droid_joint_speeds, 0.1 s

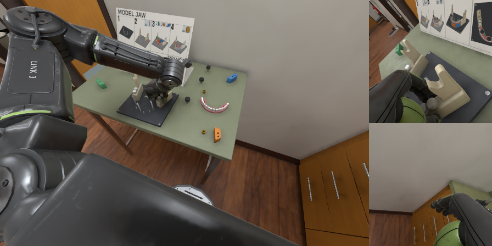R joints 122 69 -86 110 -103 104 -117, 440 -374 1156, 1 -1 -100, 87 -50 1, 96, tips 15 -12 123, 21 106 124, 4 106 125, -13 107 122, -28 104 102. L joints 109 45 -121 118 71 -99 146, 438 283 909, 4 1 -100, -27 -96 -2, 18, tips 15 -30 124, 23 -63 125, 5 -63 125, -10 -43 56, -22 -42 51. Torso joints 381. Base. Head 22 56. Camera 88 26 1337, 52 21 -83, 37 -93 0

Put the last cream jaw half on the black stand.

[0.00, 0.00, 0.00, 0.00, 0.00, 0.00, 0.00, 0.00, 0.000, 0.000, 0.000, 0.000, 0.000, 0.000, 0.000, 0.000, 0.000, 0.000, 0.000, 0.000, 0.000, 0.000, 0.000, -0.06, -0.01, -0.02, -0.01, -0.05, 0.03, 0.03, 0.97, 0.000, 0.000, 0.000, 0.000, 0.000, 0.000, 0.000, 0.000, 0.000, 0.000, 0.000, 0.000, 0.000, 0.000, 0.000, 0.000, 0.000, 0.000, 0.00, 0.00, 0.00]
